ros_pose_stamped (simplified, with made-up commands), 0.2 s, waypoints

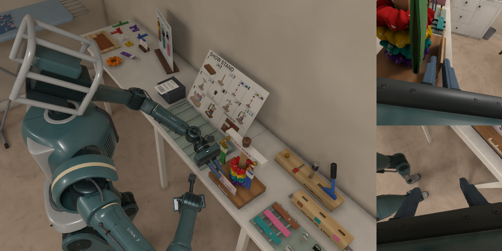R 350 -180 873, 12 50 -86, 97 -23 0, 78. L 531 -89 842, 24 -91 -34, -97 -25 -1, 13. Base. Camera 145 -750 1932, 24 65 -72, 94 -35 -1
right_pose: {position: {x: 0.3497, y: -0.1803, z: 0.8729}, orientation: {x: -0.757, y: -0.597, z: -0.209, w: 0.164}}
right_gripper: {position: 0.0782}
left_pose: {position: {x: 0.5309, y: -0.0893, z: 0.8420}, orientation: {x: 0.646, y: -0.505, z: 0.455, w: 0.347}}
left_gripper: {position: 0.0130}
base: {forward: 0.0000, left: 0.0000, turn_left: 0.000}

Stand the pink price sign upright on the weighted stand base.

left_pose: {position: {x: 0.5269, y: -0.0771, z: 0.8450}, orientation: {x: 0.646, y: -0.505, z: 0.455, w: 0.347}}
base: {forward: -0.0001, left: -0.0002, turn_left: 0.000}
